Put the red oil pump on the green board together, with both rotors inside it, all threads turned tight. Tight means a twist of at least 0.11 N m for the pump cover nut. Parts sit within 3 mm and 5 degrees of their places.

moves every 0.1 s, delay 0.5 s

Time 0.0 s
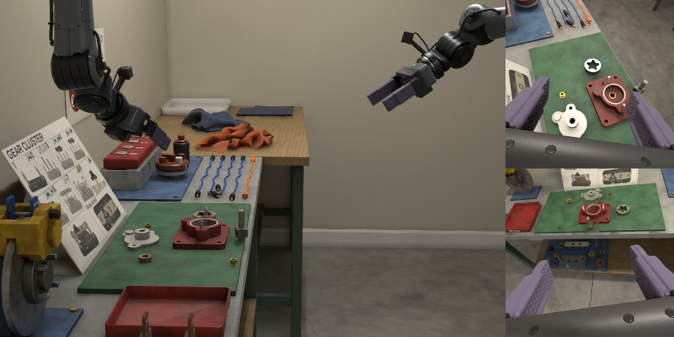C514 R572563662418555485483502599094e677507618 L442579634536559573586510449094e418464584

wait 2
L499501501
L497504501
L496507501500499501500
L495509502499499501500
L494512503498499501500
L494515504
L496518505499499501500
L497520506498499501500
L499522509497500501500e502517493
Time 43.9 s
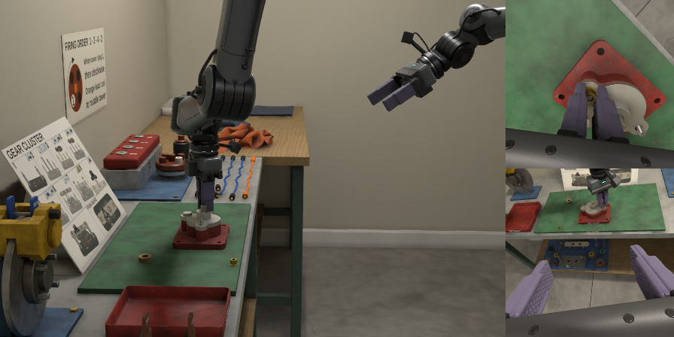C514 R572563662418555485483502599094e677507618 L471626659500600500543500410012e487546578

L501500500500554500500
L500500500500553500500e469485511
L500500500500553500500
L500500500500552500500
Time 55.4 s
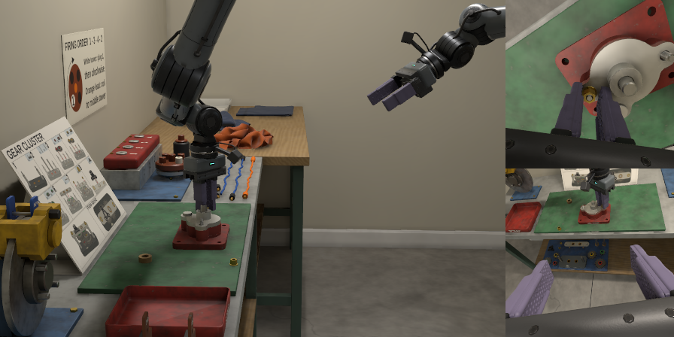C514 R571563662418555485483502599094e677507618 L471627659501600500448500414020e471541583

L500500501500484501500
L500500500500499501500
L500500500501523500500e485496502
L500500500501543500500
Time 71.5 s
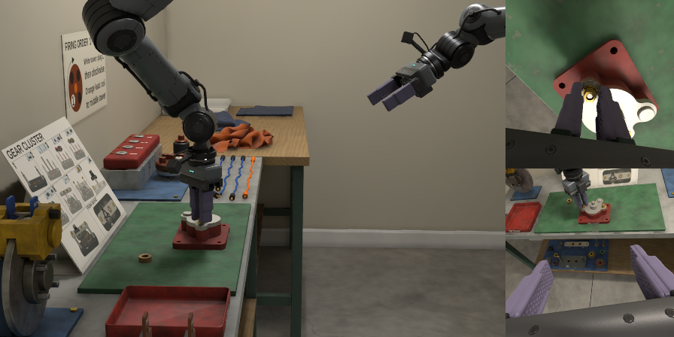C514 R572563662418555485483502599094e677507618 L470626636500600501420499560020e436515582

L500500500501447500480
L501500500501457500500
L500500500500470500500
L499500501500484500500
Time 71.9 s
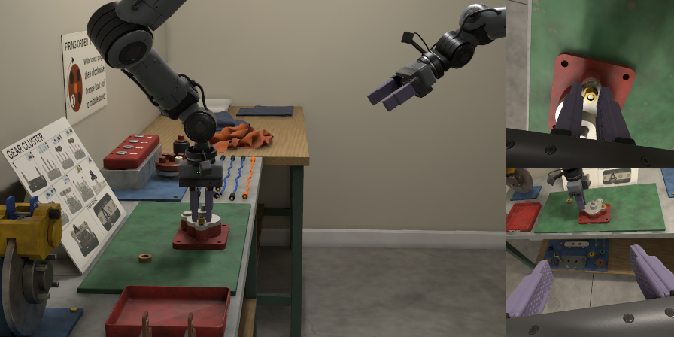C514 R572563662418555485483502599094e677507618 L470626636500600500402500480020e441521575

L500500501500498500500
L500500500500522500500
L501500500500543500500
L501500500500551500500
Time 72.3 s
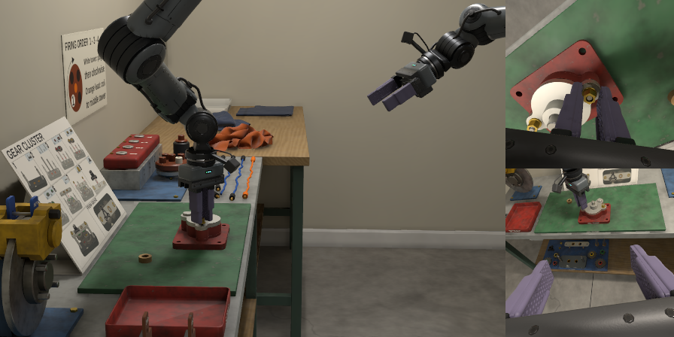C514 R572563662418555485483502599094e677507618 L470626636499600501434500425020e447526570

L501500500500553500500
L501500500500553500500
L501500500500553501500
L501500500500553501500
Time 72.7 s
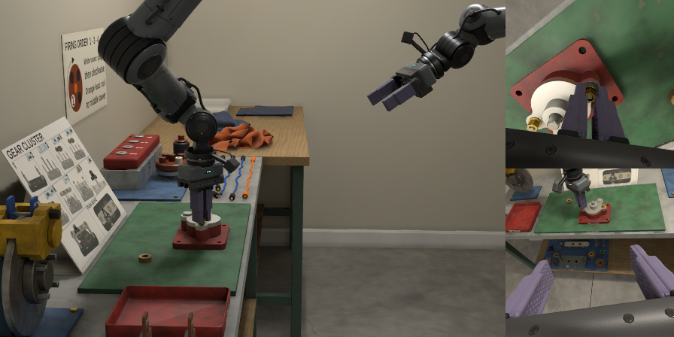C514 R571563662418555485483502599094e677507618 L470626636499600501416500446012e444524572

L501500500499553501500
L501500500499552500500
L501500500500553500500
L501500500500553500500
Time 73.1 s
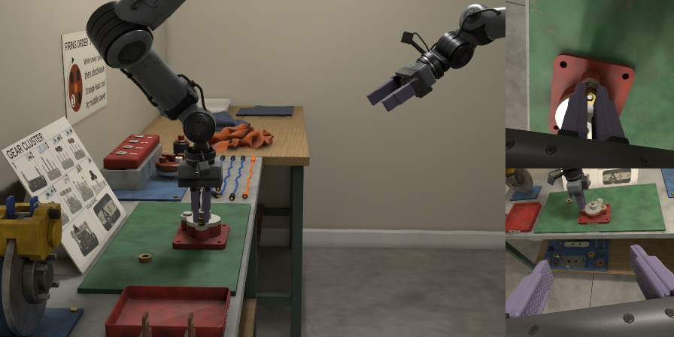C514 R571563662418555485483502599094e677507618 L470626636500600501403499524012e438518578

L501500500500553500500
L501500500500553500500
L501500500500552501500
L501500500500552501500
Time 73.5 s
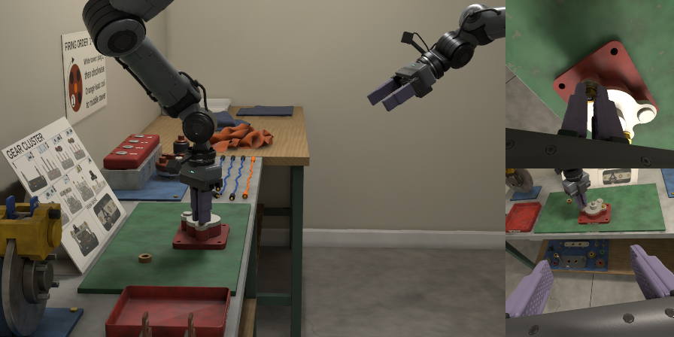C514 R571563662418555485483502599094e677507618 L470626636500600501450499587012e435513584

L501500500500553500500
L501500500500553500500
L501500500500553500500
L501500500500553500500
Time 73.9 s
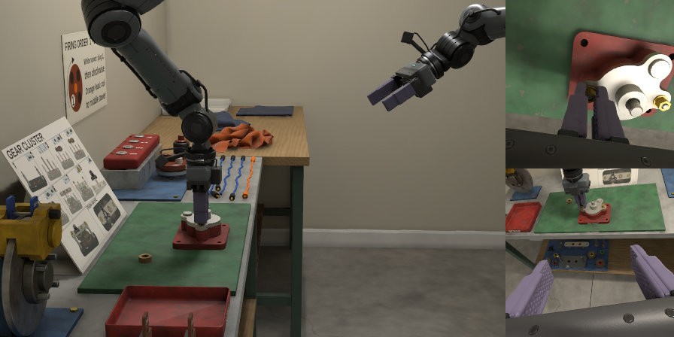C514 R571563662418555485483502599094e677507618 L470626636500600501527499596012e434510588

L501500500500553501500
L501500500500553501500
L501500500499553500500
L501500500499553500500
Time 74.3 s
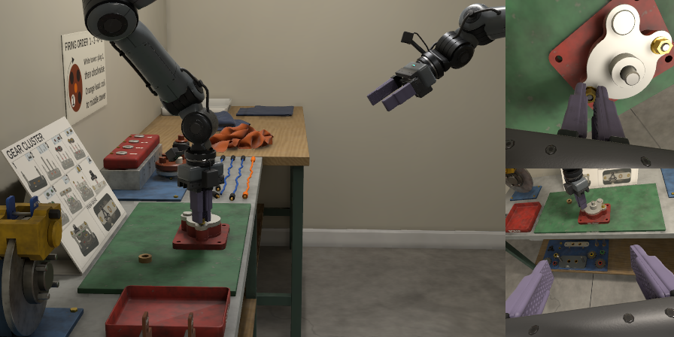C514 R571563662418555485483502599094e677507618 L470626636500600501588500547012e432507592

L501500500500553500500
L501500500500553500500
L500500500500549501510
L500500500500530500508
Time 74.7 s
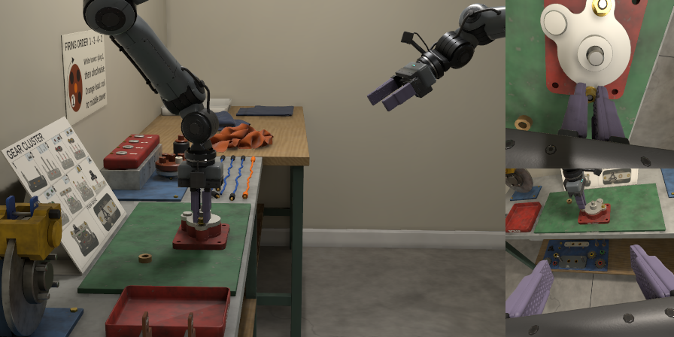C514 R571563662418555485483502599094e677507618 L470626636500600501595500468012e432505596

L500500500500510500500
hold
L500500500500500500500
L500500500
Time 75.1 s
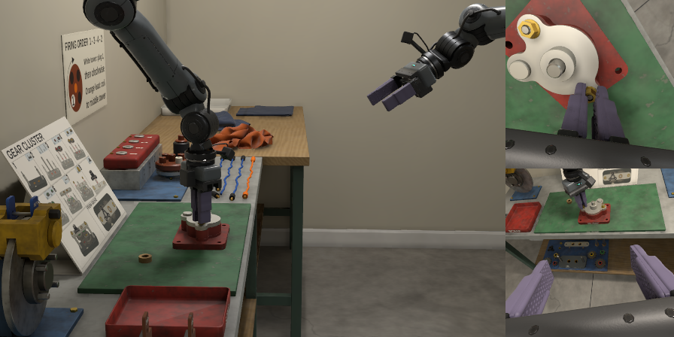C514 R571563662418555485483502599094e677507618 L470626636500600501545501411012e432503599

L500500500
hold
hold
L500500500500477500500
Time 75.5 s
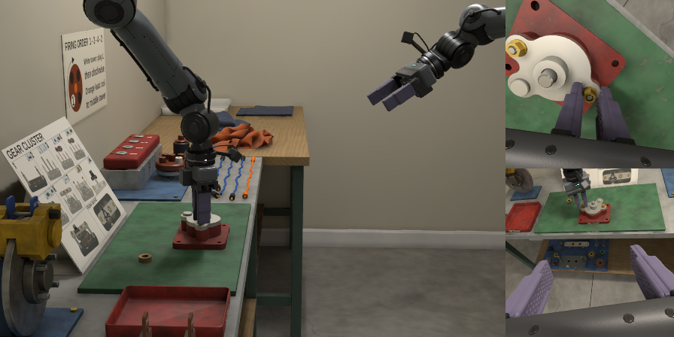C514 R572563662418555485483502599094e677507618 L470626636500600501536501407020e432503599

L500500500500453500500
L500500499500445500500
L500500500500445500500
L500500500501445500500
L500500500501445500500
L500500500500445499500
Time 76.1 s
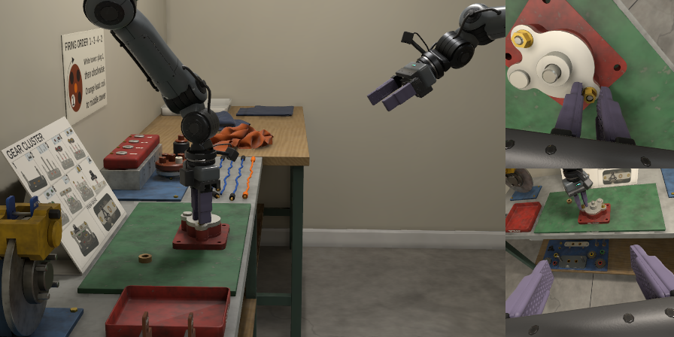C514 R572563662418555485483502599094e677507618 L470626636500600500566501425020e432504598

L500500500500446499500
L500500500500446500500
L500500500500445500500
L500500500500445500500e501504494
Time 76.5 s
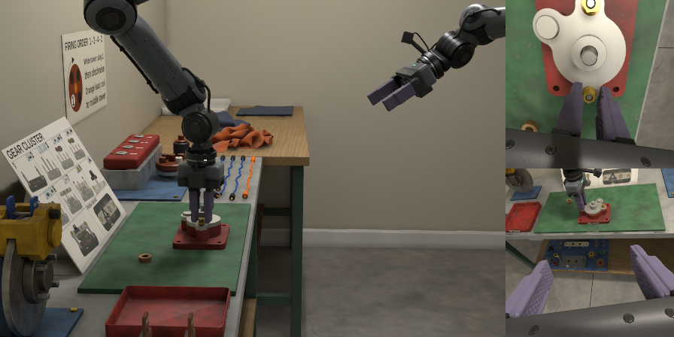C514 R572563662418555485483502599094e677507618 L470626636499600501600501499020e432506594

L500500500500445500500
L500500501501445500500
L500501499500445500500
L500500499500445499500
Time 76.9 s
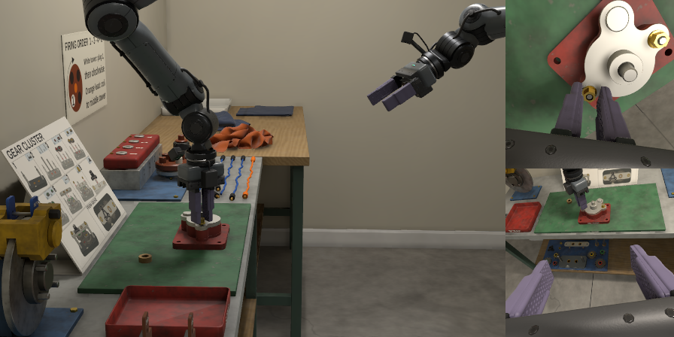C514 R572563662418555485483502599094e677507618 L470626636500600501568500573020e433509590

L500500500500445499500
L500500500500445500500
L500500500500445500500
L500500500500445500500
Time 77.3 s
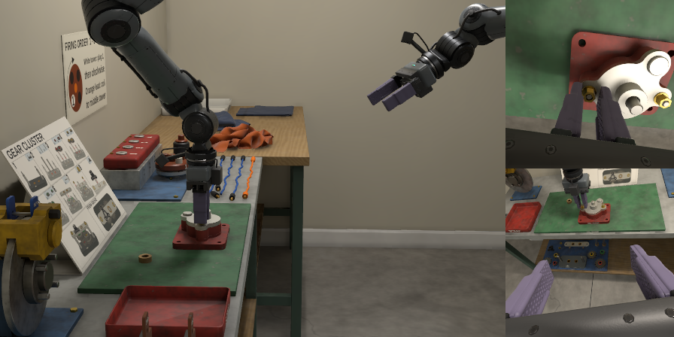C514 R572563662418555485483502599094e677507618 L470626636499600500491499600020e434511587

L500500500500445500500
L500501500501445500500
L500501500501445500500
L500500500500445499500
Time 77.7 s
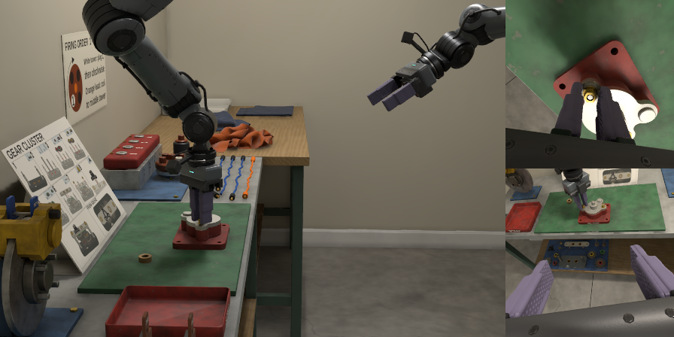C514 R572563662418555485483502599094e677507618 L470626636500600501420499560020e436515582

L500500500500447499480
L500500500500457500500
L500500500500469500500
L500500501500483500500
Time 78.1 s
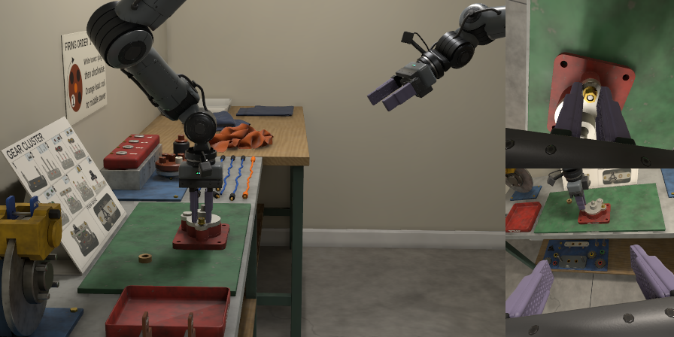C514 R571563662418555485483502599094e677507618 L470626636499600501402500480020e441521575

L500500500500499500500
L500500500500522500500
L500500500500543500500
L500500500500551501500
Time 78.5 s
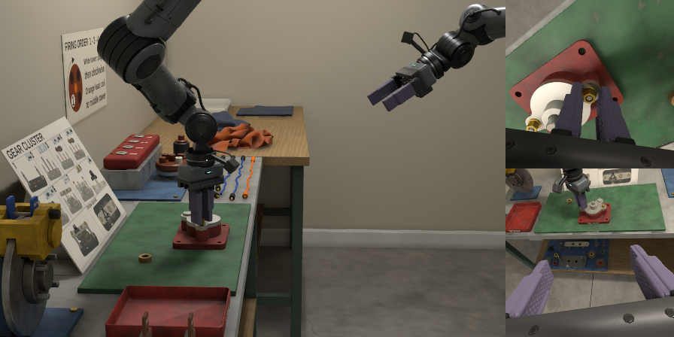C514 R572563662418555485483502599094e677507618 L470626636500600501435500424019e446526570

L500500500500553501500
L500500500500553500500
L500500500500553500500
L501500500500553501500
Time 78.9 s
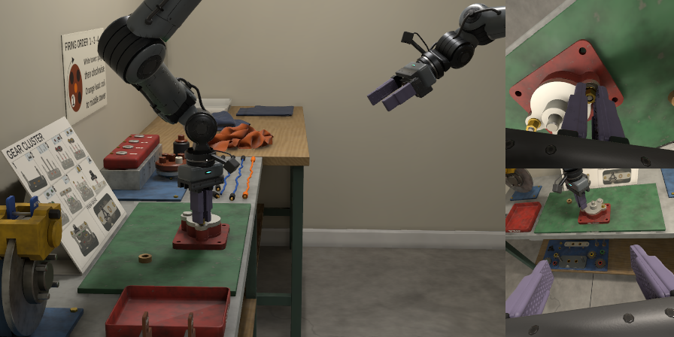C514 R571563662418555485483502599094e677507618 L470626636500600501416500446012e444524572

L501500500500553501500
L501500500500552500500
L501500500500553500500
L501500500500553501500
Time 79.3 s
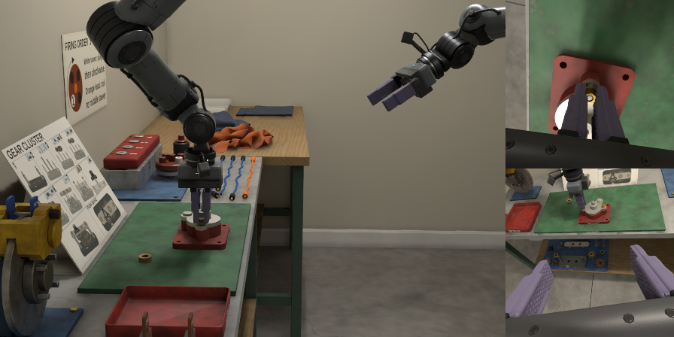C514 R571563662418555485483502599094e677507618 L470626636500600501403500523012e438518579

L501500500500553501500
L501500500500553501500
L501500500500552500500
L501500500499553500500
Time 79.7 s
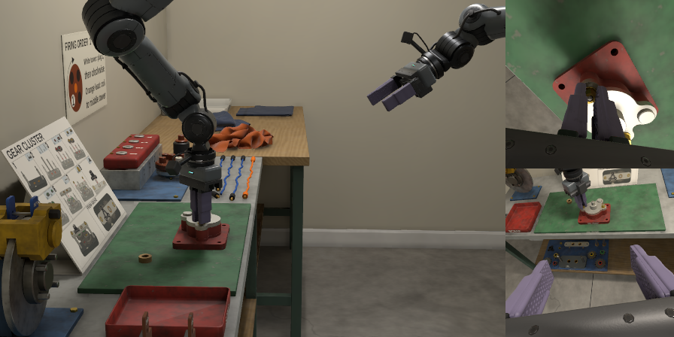C514 R571563662418555485483502599094e677507618 L470626636500600501450499586012e435513584

L501500500500553501500
L501500499500553500500
L501500499500553500500
L501500499500553500500
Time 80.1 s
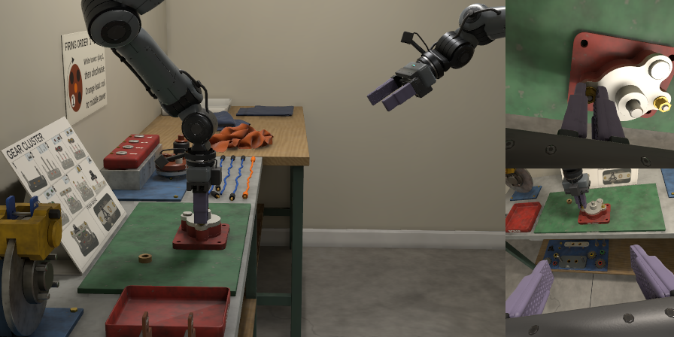C514 R571563662418555485483502599094e677507618 L470626636500600501527499596012e433510589

L501500499499553501500
L501500499499553501500
L501500499500552500500
L501500499500552500500
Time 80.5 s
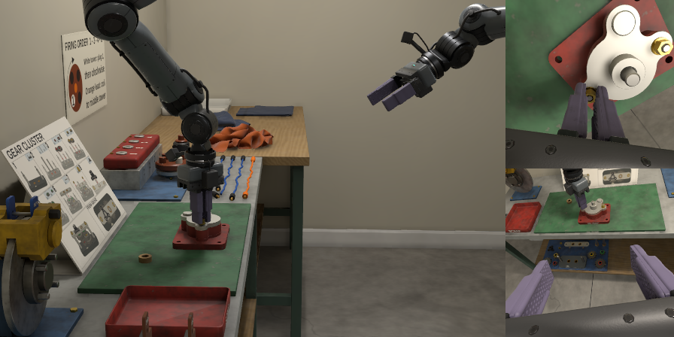C514 R571563662418555485483502599094e677507618 L470626636500600501588500547012e432507592

L500500499499553500500
L500500499499553501500
L500500499500549501510
L500500499500531500508
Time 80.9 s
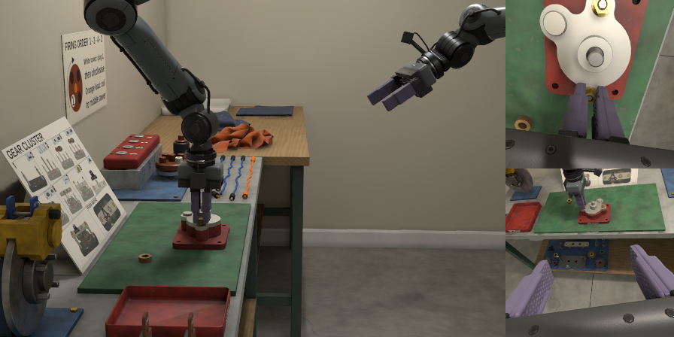C514 R571563662418555485483502599094e677507618 L470626636500600501595501469012e432505596

hold
hold
L500500500500500500500
hold
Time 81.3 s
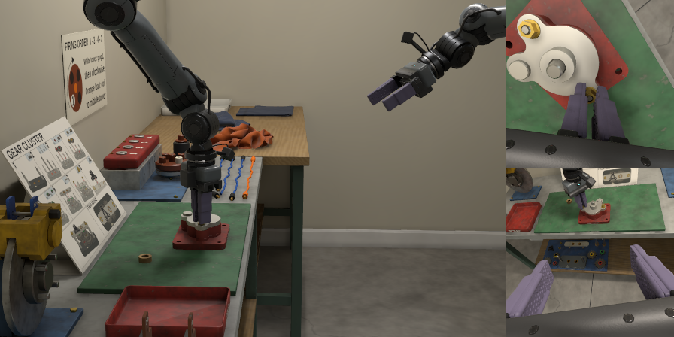C514 R572563662418555485483502599094e677507618 L470626636500600501546501411012e432503599

hold
L500500500
hold
hold
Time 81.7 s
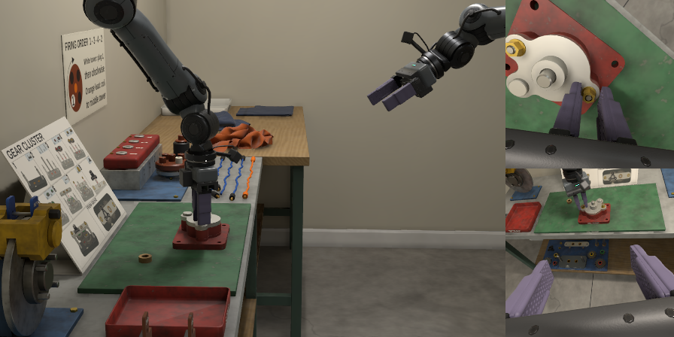C514 R572563662418555485483502599094e677507618 L470626636500600501537501407020e432503599

L500500500500477500500
L500500500500453500500
L500500500500446500500
L500500500500445499500
L500500500500445499500
L500500500500445500500
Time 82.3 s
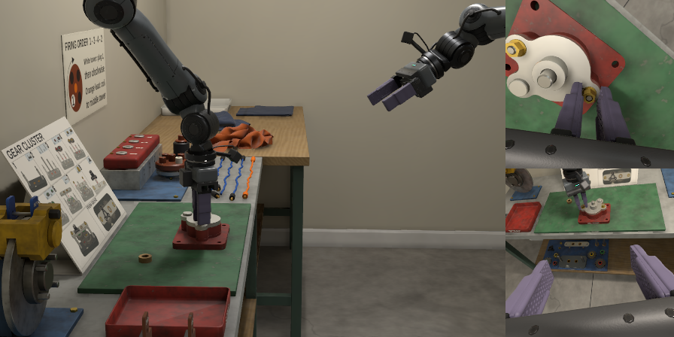C514 R572563662418555485483502599094e677507618 L470626636500600501541501409020e432503599

L500500501500445500500
L500500500500445500500
L500500499500445500500e501504494
L501500500500445500500
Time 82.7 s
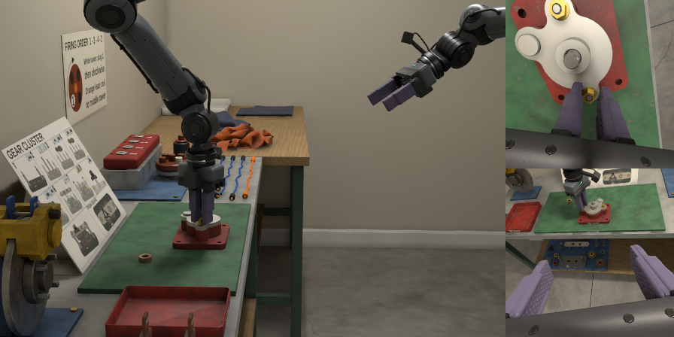C514 R572563662418555485483502599094e677507618 L470626636500600501595500468020e432505595

L500500501501445500500
L500500500500445500500
L500500499500445499500
L500500500500445500500
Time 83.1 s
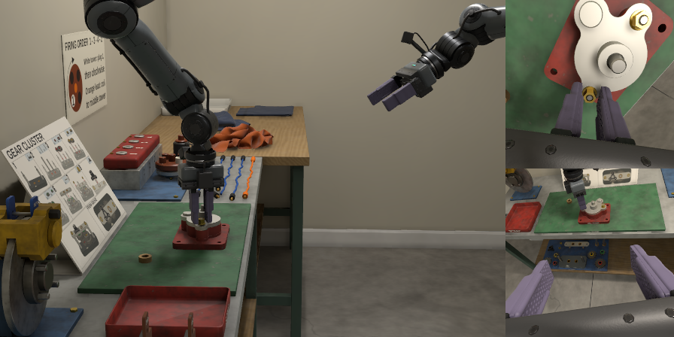C514 R572563662418555485483502599094e677507618 L470626636500600500587500549020e433508592

L500500500500445500500
L500500500501445500500
L500501499500445500500
L500500500500445499500
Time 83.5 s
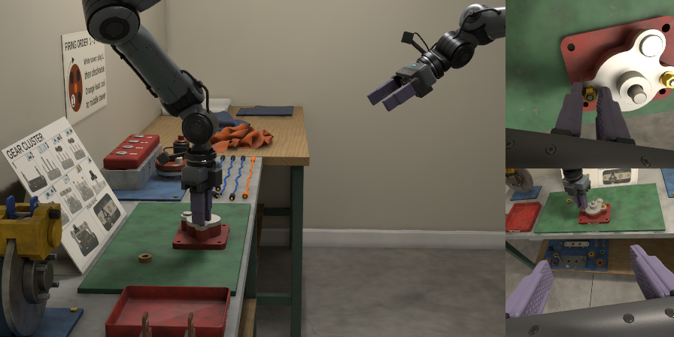C514 R571563662418555485483502599094e677507618 L470626636500600500522500598020e434510588

L500500501500445499500
L500500500500445500500
L500500500500445500500
L500500500500446500500
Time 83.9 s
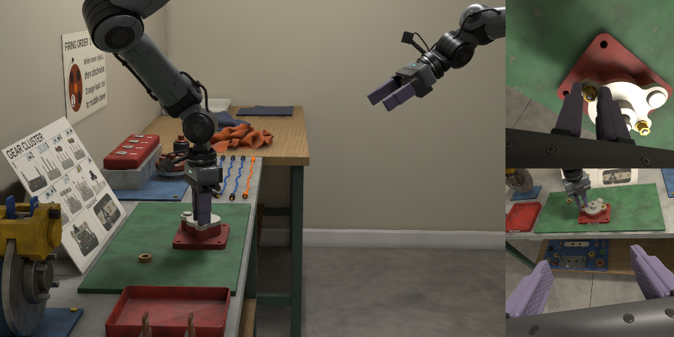C514 R572563662418555485483502599094e677507618 L470626636499600501442499581020e436514583

L500500500500445500500
L501500500501447500480e512512486
L500501500501457500500
L499500500500469500500
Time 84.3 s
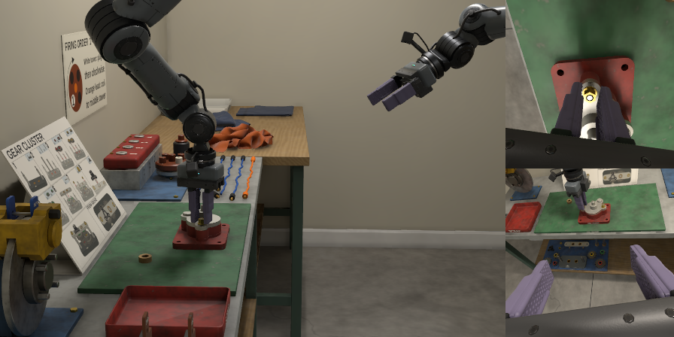C514 R571563662418555485483502599094e677507618 L470626636500600501401500511020e439519577

L500500500500483500500
L500500500500498500500
L500500500500522500500
L500500500500543500500
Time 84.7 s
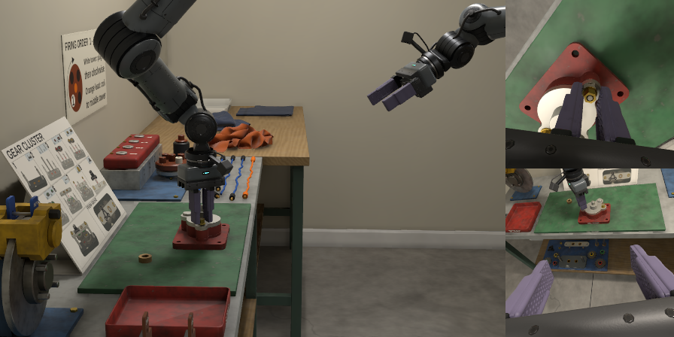C514 R572563662418555485483502599094e677507618 L470626636499600501423500437020e445525571

L500500500500551500500
L500500501500553500500
L500500501500553501500
L500500501500553501500
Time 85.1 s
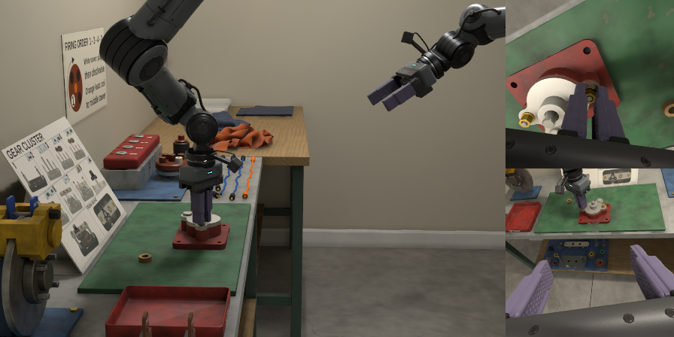C514 R572563662418555485483502599094e677507618 L470626636500600501433500425012e445525571

L501500501500553501500
L501500501500552501500
L501500501500552500500
L501500500500553500500
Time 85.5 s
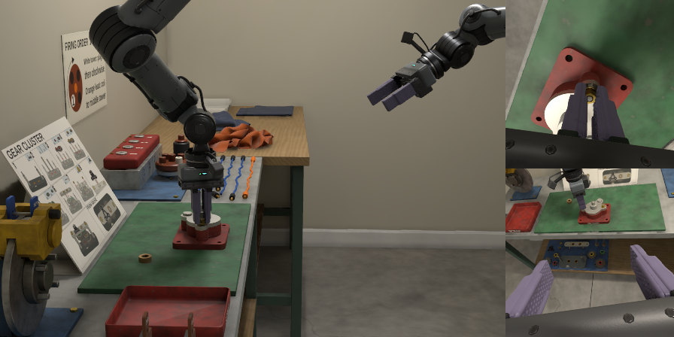C514 R571563662418555485483502599094e677507618 L470626636500600501400500493012e439519578

L501500500500553500500
L501500500500553501500
L501500500500553501500
L501500500500553500500
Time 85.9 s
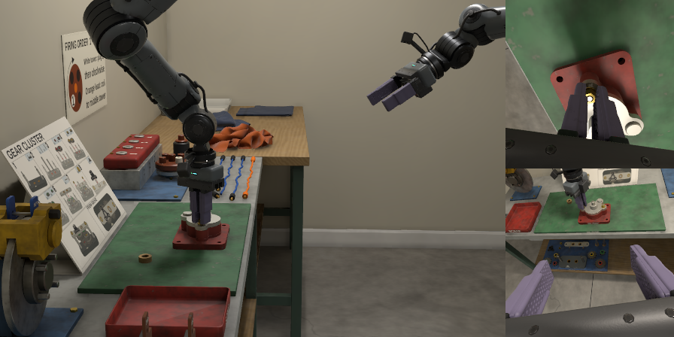C514 R571563662418555485483502599094e677507618 L470626636500600501426499567012e436514583

L502500500499553500500
L501500500499553501500
L501500499500553500500
L501500499500553500500
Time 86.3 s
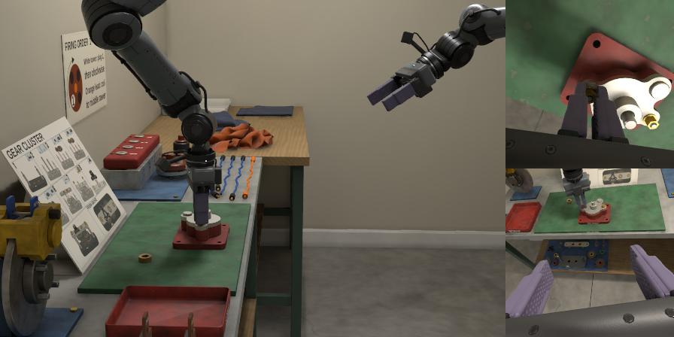C514 R571563662418555485483502599094e677507618 L470627636499600501497499600012e434511588

L501500499500553500500
L501500499500552500500
L501500499499552501500
L501500499499553501500
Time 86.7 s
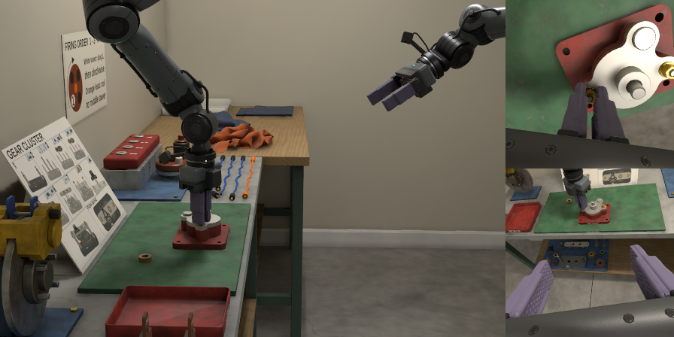C514 R571563662418555485483502599094e677507618 L470627636499600501570500571012e433508592

L501500499500553500500
L500500499500553500500
L500500499500553500500
L500500499500549501510
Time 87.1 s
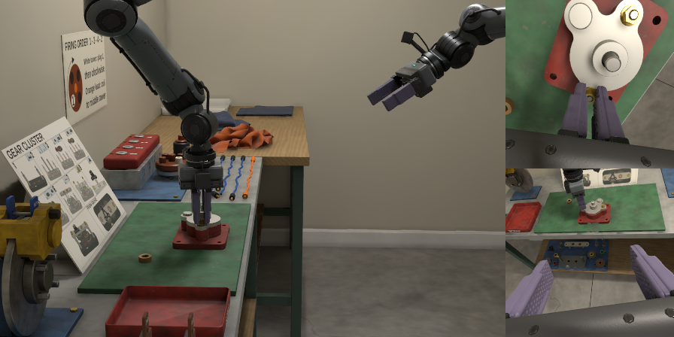C514 R571563662418555485483502599094e677507618 L470627636500600501600500499012e432505595

L500500499500531501508
hold
hold
hold
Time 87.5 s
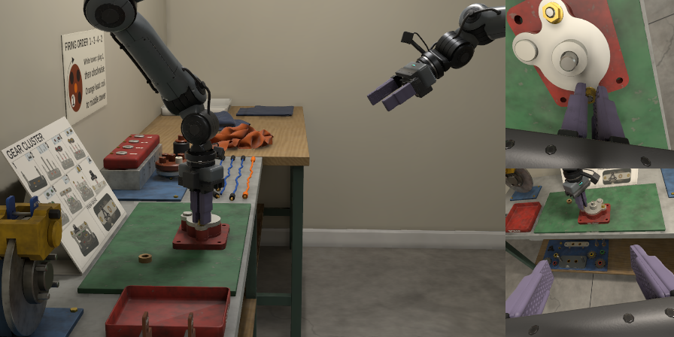C514 R571563662418555485483502599094e677507618 L470627636500600501569501427012e432503598

L500500501500500500500
hold
hold
hold
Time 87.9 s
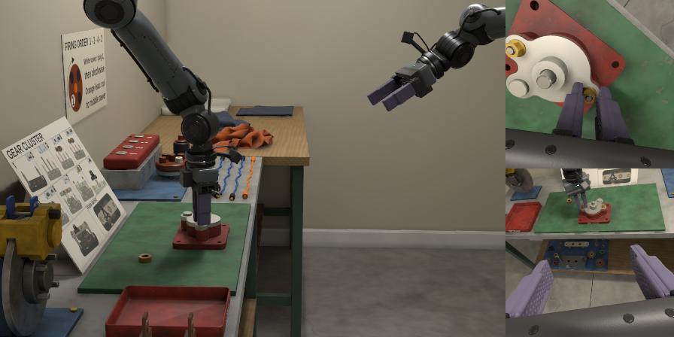C514 R572563662418555485483502599094e677507618 L470627636500600501537501407020e432503599

hold
L500500500500477500500
L500500500500453499500
L500500500500445499500
L499500500500445500500
L500500500500445500500
L500500500500445500500
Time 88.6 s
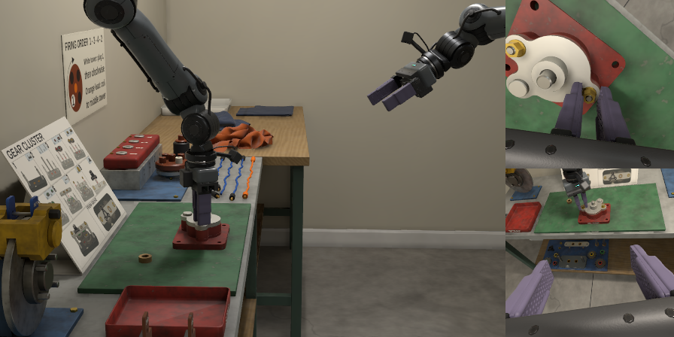C514 R572563662418555485483502599094e677507618 L470627636499600501541501409020e432503599

L500500500500445500500
L500500500500445499500
L500500500500445500500
L500500500500445500500
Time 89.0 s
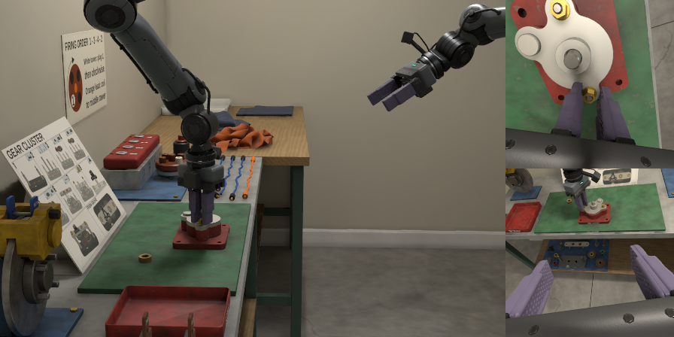C514 R572563662418555485483502599094e677507618 L470627636500600501595501469020e432505596

L500500500501445500500e501504494
L499501500501445500500
L500500501500445500500
L501500499500445499500
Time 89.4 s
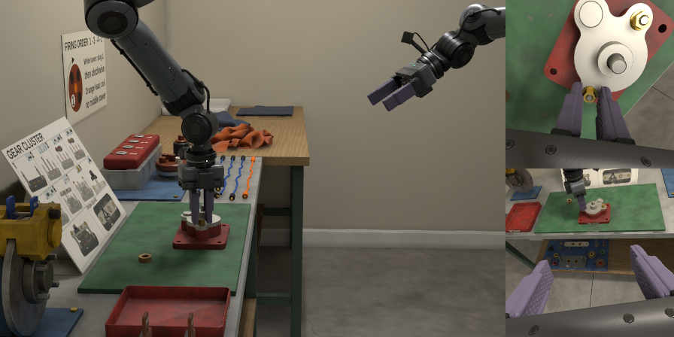C514 R572563662418555485483502599094e677507618 L470627636500600500587500549020e433508592

L500500500500445499500
L499500500500445500500
L500500501500445500500
L501500500500446500500
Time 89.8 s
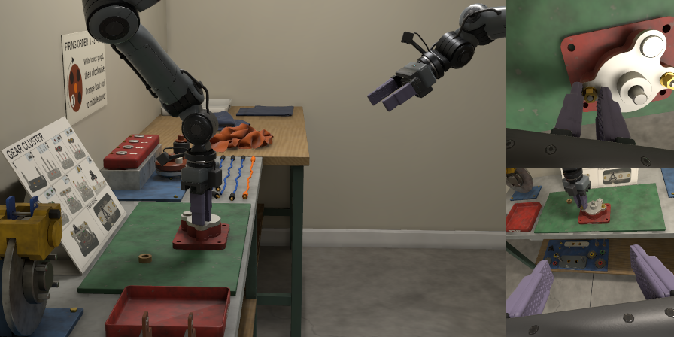C514 R571563662418555485483502599094e677507618 L470627636499600501521499598020e434510589

L500500500500445500500
L500500500500445499500
L500500500501445499500
L500500500500445500500
